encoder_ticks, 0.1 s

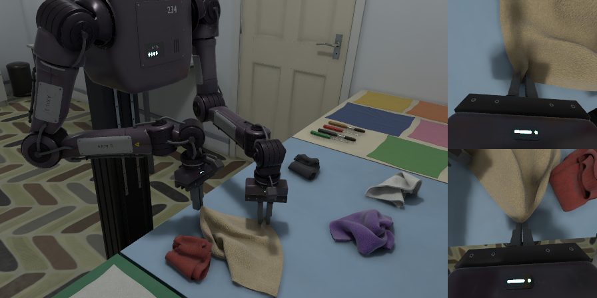R joints -15 17 -38 119 -2 -93 44, 300 -60 838, 9 0 -100, 0 -100 0, 3. L joints 7 -3 -23 85 -12 -92 -22, 451 47 796, 1 0 -100, -84 -55 -1, 10. Torso joints 805. Base. Camera 853 -688 1425, -53 72 -45, 80 60 2
1880,2237,1613,3404,2021,985,2544,3,2125,2016,1784,3015,1917,1003,1799,10,805,0,0,2048

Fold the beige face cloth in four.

1880,2237,1613,3404,2021,984,2544,6,2121,2017,1782,3017,1917,1005,1801,6,805,0,0,2048
